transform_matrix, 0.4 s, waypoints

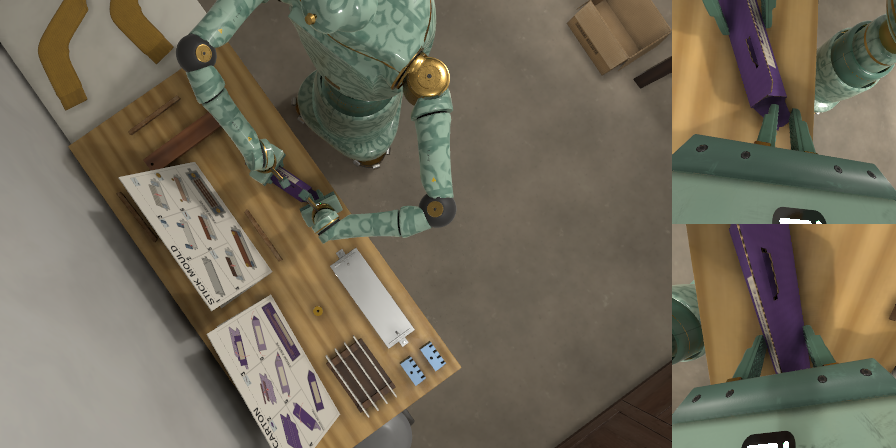R 481 29 23, 0 11 -99, 100 9 1, 52. L 461 176 42, -26 -47 -84, -91 41 6, 17. Base. Camera 559 317 1528, -5 -3 -100, -62 78 1
right matrix: -0.088 0.996 -0.004 0.481 0.990 0.088 0.107 0.029 0.106 0.005 -0.994 0.023; gripper: 0.052
left matrix: -0.317 -0.911 -0.263 0.461 -0.783 0.408 -0.470 0.176 0.535 0.057 -0.843 0.042; gripper: 0.017
base: 0.000 0.000 0.000

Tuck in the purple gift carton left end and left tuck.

right matrix: -0.093 0.996 -0.006 0.481 0.990 0.093 0.109 0.029 0.109 0.005 -0.994 0.023; gripper: 0.041
left matrix: -0.153 -0.877 -0.455 0.472 -0.834 0.361 -0.416 0.172 0.529 0.316 -0.788 0.045
